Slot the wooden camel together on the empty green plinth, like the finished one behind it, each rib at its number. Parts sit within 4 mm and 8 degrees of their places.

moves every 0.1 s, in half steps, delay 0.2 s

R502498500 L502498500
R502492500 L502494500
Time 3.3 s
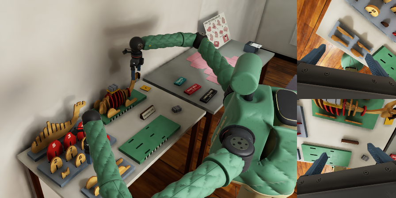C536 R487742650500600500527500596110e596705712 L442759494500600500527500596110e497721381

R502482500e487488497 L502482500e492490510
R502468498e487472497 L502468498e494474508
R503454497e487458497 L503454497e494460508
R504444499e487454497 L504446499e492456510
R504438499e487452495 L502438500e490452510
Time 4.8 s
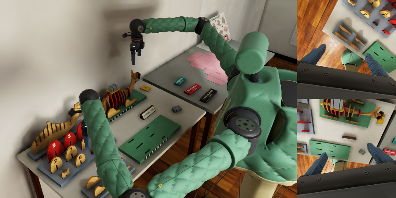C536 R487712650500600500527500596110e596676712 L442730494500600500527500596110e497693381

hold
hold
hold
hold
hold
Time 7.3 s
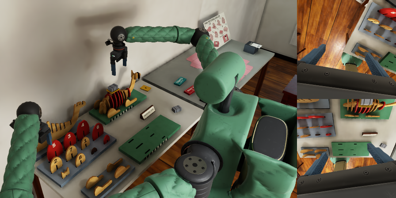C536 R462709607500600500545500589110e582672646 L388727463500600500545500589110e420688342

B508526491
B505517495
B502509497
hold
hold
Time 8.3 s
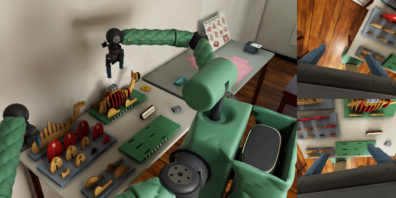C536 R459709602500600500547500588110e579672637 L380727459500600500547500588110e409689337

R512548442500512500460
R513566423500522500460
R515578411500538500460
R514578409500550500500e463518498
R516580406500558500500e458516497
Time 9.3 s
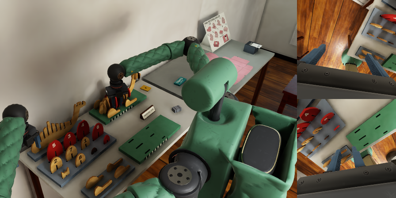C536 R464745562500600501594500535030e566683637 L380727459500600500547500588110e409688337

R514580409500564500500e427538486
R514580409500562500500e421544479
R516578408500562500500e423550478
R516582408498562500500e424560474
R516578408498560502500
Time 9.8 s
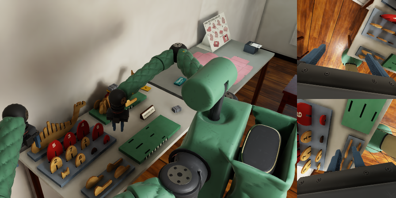C536 R468768537501600501598499478030e547693632 L380727459500600500547500588110e409689337

R518582408500556502500
R515578413500544500500
R514574419500532500500
R511558440498518500500
R509540465e473532479
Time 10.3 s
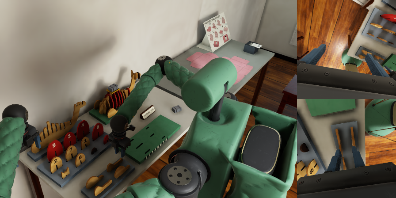C536 R471789514501600501579500438030e528711623 L380727459500600500547500588110e409688337

R505518487
R503504497500500502500
hold
hold
hold
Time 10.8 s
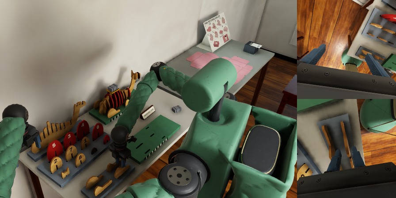C536 R472795509500600500577500436030e525715620 L380727459500600500547500588110e409689337

hold
R502496500
R504494501
hold
hold
hold
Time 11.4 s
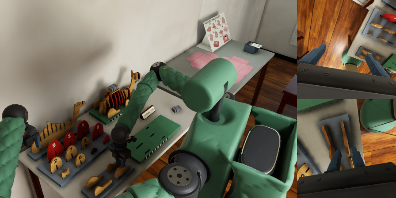C536 R472794509500600500577500436030e525715620 L380727459500600500547500588110e409689337

R502512500
R502526502
R504538501
R505542503
R504538501
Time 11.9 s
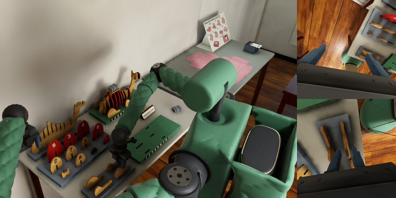C536 R472799509500600500577500436030e525718620 L380727459500600500547500588110e409689337

R502530502500500500470
R502518502
hold
hold
R502496502
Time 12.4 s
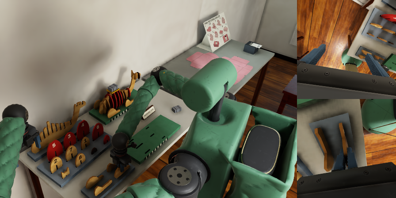C536 R472806509500600500577500436007e526722619 L380727459500600500547500588110e409689337

R502482502
R502464502
R504448507e502466510
R507440521
R511448559500500502500
R519466594503500503500
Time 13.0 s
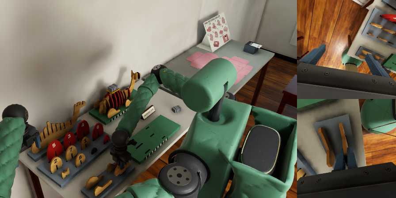C536 R472798511500600500577500436007e527715622 L380727459500600500547500588110e409688337

R522480614503500503500e606464550
R521488618503500503500e606466542
R521490618505498505500e609466539
R520490616505498505500e605474528
R521494618505500505500e608476525
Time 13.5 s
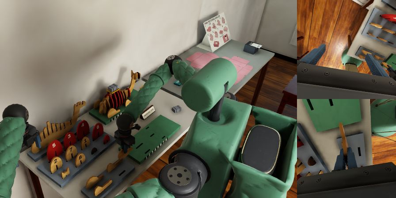C536 R476792536497600502577503436007e555706634 L380727459500600500547500588110e409689337

R520502616505500505500
R518522607505500505500
R516538589503500503500
R511542557
R506536525
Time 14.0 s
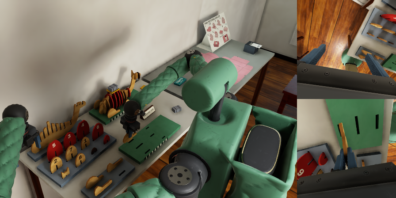C536 R481794566493600506577509437007e581703638 L380727459500600500547500588110e409689337

R501522506
R502506498
hold
hold
hold
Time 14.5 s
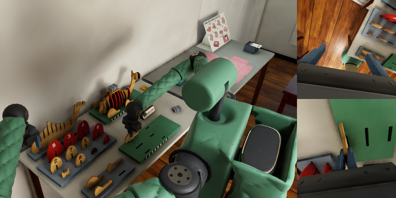C536 R482801571492600506577510437007e583705638 L380727459500600500548500588110e409689337

hold
hold
R500496498
hold
hold
R502498498
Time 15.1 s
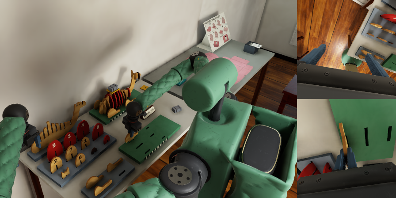C536 R482801571492600506577510437007e583705638 L380727459500600500547500588110e409689337

hold
R502502500e485498499
R502512500
R503514497500500502500
R505510497
R507504496
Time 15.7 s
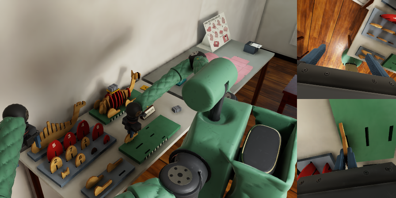C536 R482803571492599506577510437007e582705638 L380727459500600500547500588110e409689337

R509504494
R510504492
R511504493497500497500
R507506496494500493500
R502510500491500488500
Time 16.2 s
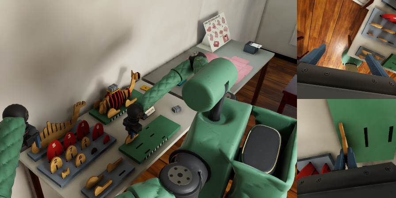C536 R482803570491599507577512437007e582705638 L380727459500600500547500588110e409689337

R498514502489500486500
R498514502491500488500
R498510502494500493500
hold
hold
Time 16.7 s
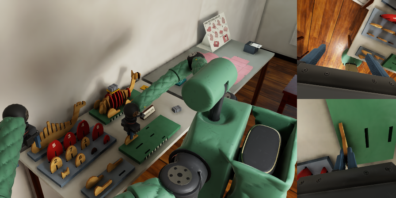C536 R482805571500600500578500437007e580706637 L380727459500600500547500588110e409689337

R502504500500500500500
hold
R502498500
hold
hold
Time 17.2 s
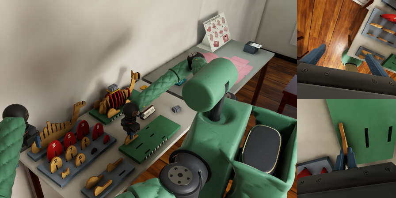C536 R481805571500600500578500437007e580706637 L380727459500600500547500588110e409689337

hold
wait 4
R502496500500500500515
hold
hold
hold
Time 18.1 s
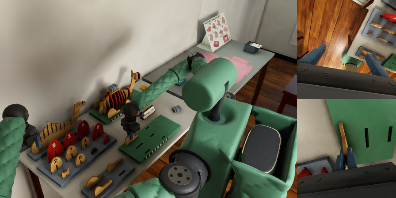C536 R481805571500600500578500437007e580706637 L380727459500600500547500588110e409689337

R502496498
R502482498
R502466498
R502444500
R499432494
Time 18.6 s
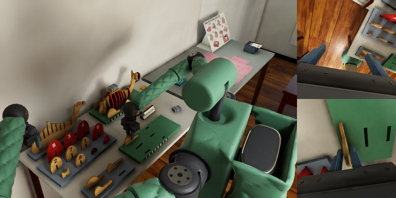C536 R481802571500600500578500437022e580705638 L380727459500600500547500588110e409689337

R489430470
R477446442e438484498
R464474414
R458500397500500500508
R455512391
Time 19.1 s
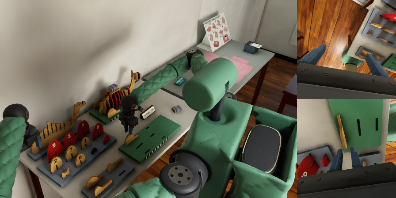C536 R477788560500600500578500437022e571701637 L380727459500600500547500588110e409689337

R455512389e369526466
R459514390e369524458
R459512390
R460514396
R463514408500502500500
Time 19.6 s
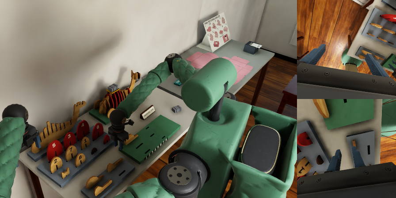C536 R465792532500600500578500437030e540707629 L380727459500600500547500588110e409689337

R475514436
R487512460
R496506482
R501500496
hold
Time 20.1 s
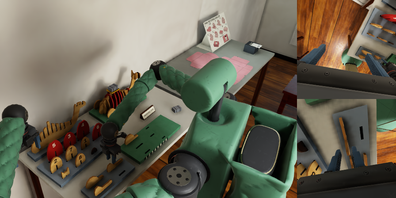C536 R458796516500600500577500436030e524713620 L380727459500600500547500588110e409689337

hold
hold
hold
R502498502
R505498503 L504496501
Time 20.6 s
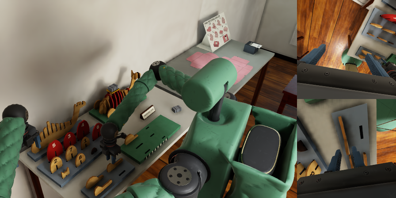C536 R458796516500600500577500436030e524713620 L380727459500600500547500588110e409689337

Re498496500
hold
hold
R502500500
R502512500
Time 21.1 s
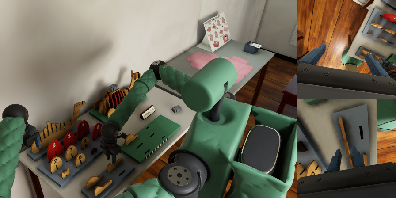C536 R459796516500600500577500436030e524712620 L380727459500600500547500588110e409688337

R502526500
R502538502
R502542502
R500538502
R502532500498500500470
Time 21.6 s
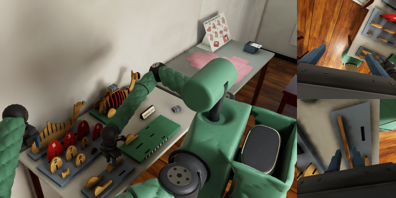C536 R458804516500600500577500436030e524717619 L380727459500600500547500588110e409689337

R504516499
R502504502
hold
hold
hold
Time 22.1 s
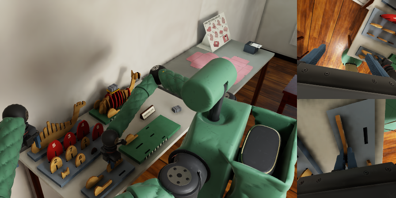C536 R458808516500600499577499436007e524720619 L380727459500600500547500588110e409688337

R502494500
R502478500
R502458502e495474503
R508436508
R517422521
R533430556502500502500
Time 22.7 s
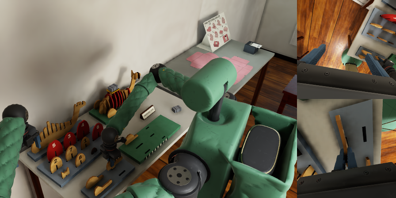C536 R459801517500600499577500436007e524715620 L380727459500600500547500588110e409688337

R553448589
R563472609502498502500e619468553
R567490616503498503500e630472549
R565500615503500503500e630478538
R566502612503500503500e634486529
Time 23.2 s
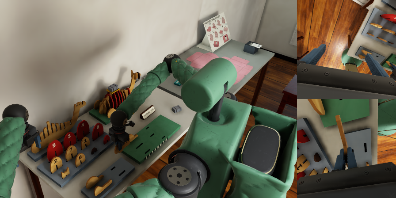C536 R471790540498600501578503437007e551705633 L380727459500600500547500588110e409688337

R567502616505500503500e639484524
R567502616e639482518
R564500613503500503500e633486507
R567500614503500503500e631484499
R567502614505500503500
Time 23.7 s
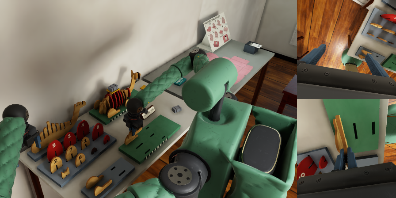C536 R488791570495600503577506437007e590700638 L380727459500600500547500588110e409689337

R564510613505500503500
R561528605
R551542591502500502500
R533546556
R516542525
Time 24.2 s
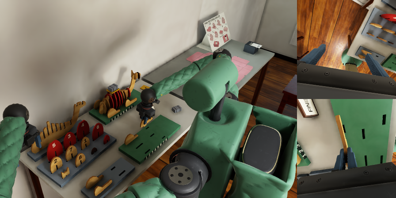C536 R504797598492600506577510438007e620698635 L381727459500600500547500588110e409689337

R505526505
hold
hold
hold
hold
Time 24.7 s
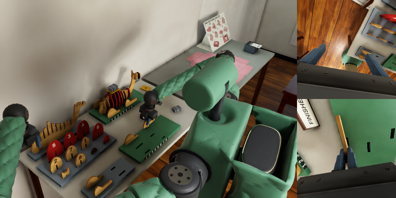C536 R506803602492600506577510437007e622699634 L380727460500600500548500588110e409689337

hold
R499496496
hold
R499496496
hold
hold
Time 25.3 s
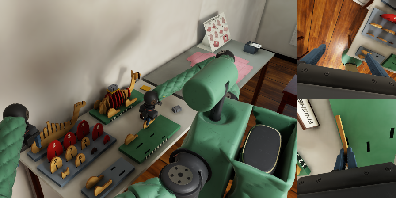C536 R506803601492600506577510437007e621699634 L380727460500600500547500588110e409689337

hold
R502508498
R502516498
R503512497
R503504495500500502500
R506502492e486496503
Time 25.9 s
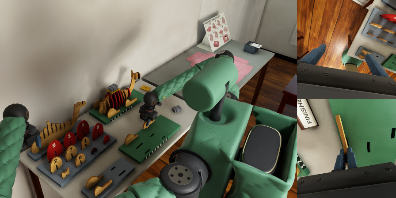C536 R506805601492600506577510437007e621700634 L380727459500600500547500588110e409689337

R510502492e488496503
R508502492497500497500
R507502494497500495500
R503506497494500491500
R500512500489500488500
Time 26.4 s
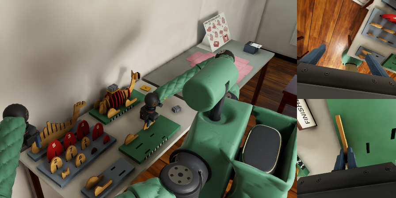C536 R507805601491599507577511437007e621699634 L380727459500600500547500588110e409688337

R498514500489500488500
R498512500492500492500
R498506498
R500502500500500498500
hold
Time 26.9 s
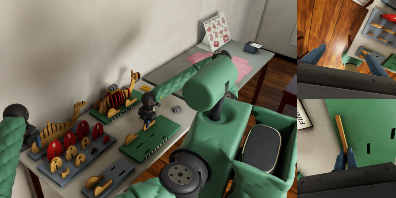C536 R506808601499600499578500437007e616700635 L380727460500600500548500588110e409688337

hold
R500498498
hold
hold
hold
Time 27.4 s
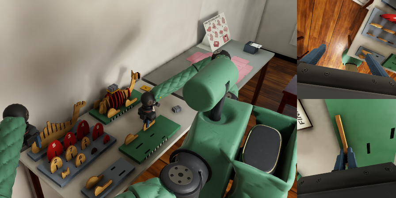C536 R506808601500600499578499437007e616700635 L380727460500600500547500588110e409689337

R502496498
R502496498500500500500
hold
hold
R502496498500500500515
hold
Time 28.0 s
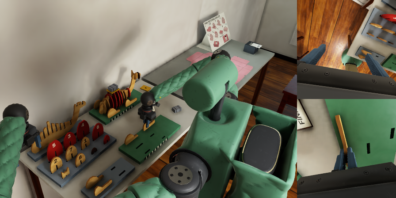C536 R506808601500600499578499437007e616700635 L380727460500600500547500588110e409688337

hold
hold
hold
R500488498
R500470498
